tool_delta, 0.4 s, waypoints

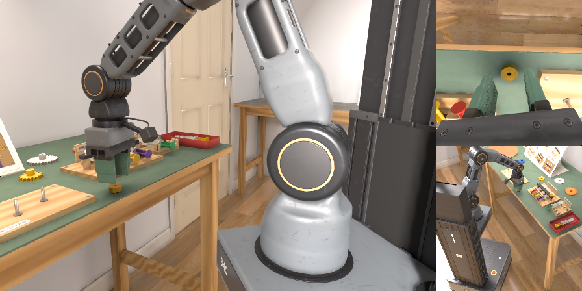R -219 214 611, 0 100 0, -27 0 -96, 41. Base. Camera 259, 0 24 97, 100 -1 0

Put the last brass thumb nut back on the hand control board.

R500500528500500500500 B500500500
